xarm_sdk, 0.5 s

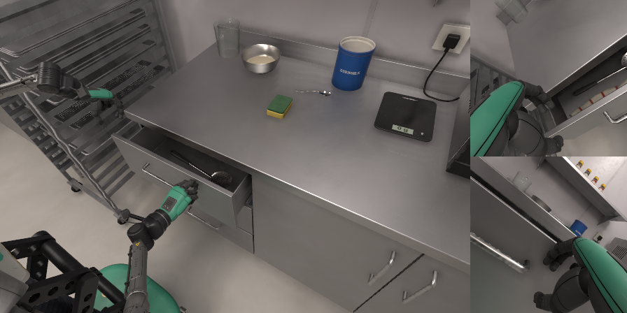R 466 -178 145, 66 1 -76, 76 2 66, 43, tips 15 17 124, 23 77 126, 6 74 125, -10 41 66, -22 39 60. L 487 134 331, -9 1 -100, -100 -1 9, 45, tips 15 -17 124, 24 -77 126, 7 -77 125, -10 -40 66, -21 -39 60. Base. Camera 166 -614 885, 52 40 -75, 54 -84 -7
right.set_servo_cartesian([465.6, -178.0, 145.1, 139.1, 0.3, 91.0])
right.set_gripper_position(385)
right.move_thumb(15.0, 16.9, 124.4)
right.move_index(23.3, 77.0, 125.6)
right.move_middle(5.9, 73.8, 125.2)
right.move_ring(-10.1, 40.6, 65.8)
right.move_little(-21.5, 38.8, 59.6)
left.set_servo_cartesian([487.4, 134.1, 330.7, 174.8, 0.5, -89.3])
left.set_gripper_position(399)
left.move_thumb(14.9, -16.9, 124.2)
left.move_index(24.0, -77.0, 125.6)
left.move_middle(6.6, -76.8, 124.8)
left.move_ring(-9.8, -40.0, 66.1)
left.move_little(-21.1, -38.8, 59.9)
base.move(0.0, 0.0, 0.0)

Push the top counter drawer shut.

right.set_servo_cartesian([551.4, -177.9, 141.5, 128.7, 0.1, 91.0])
right.set_gripper_position(429)
right.move_thumb(14.9, 17.0, 124.4)
right.move_index(23.2, 77.6, 125.8)
right.move_middle(6.4, 83.3, 126.3)
right.move_ring(-10.1, 40.5, 65.6)
right.move_little(-20.9, 39.0, 59.0)
left.set_servo_cartesian([488.0, 134.2, 330.5, 174.7, 0.4, -89.3])
left.move_thumb(14.8, -17.0, 124.2)
left.move_middle(6.6, -76.7, 124.9)
left.move_ring(-9.9, -40.0, 65.9)
left.move_little(-21.3, -39.3, 59.4)
